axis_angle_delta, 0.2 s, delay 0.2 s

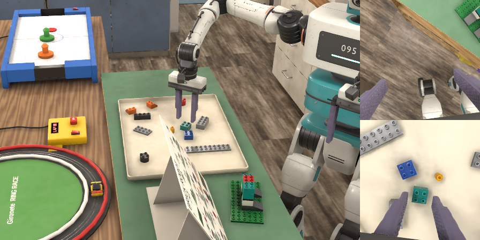R 306 -492 57, 0 0 -100, 21 -98 0, 46. L 414 151 253, 0 0 -100, 0 -100 0, 128. Base. Camera 1664 483 1042, -69 -51 -51, -60 80 2

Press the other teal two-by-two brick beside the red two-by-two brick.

right position: 0.0 0.0 -0.7; rotation: 0.38 0.01 -0.93 0.4
left position: 0.0 0.0 0.0
base: 0.0 0.0 0.0
